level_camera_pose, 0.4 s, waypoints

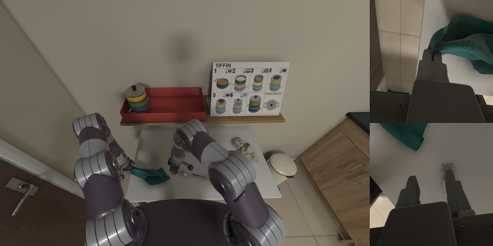R -62 840 359, -13 99 4, 23 -1 97, 39. L -351 866 354, 0 100 -1, 100 0 1, 2. Base. Head 0 48. Camera 949, 0 74 67, 100 0 0
R484710340487599504523499597039 L412716339500600499600500501002 B500500500 E500500

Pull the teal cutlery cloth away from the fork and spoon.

R471725338489599501511500599044 L412716339501600499600499501000
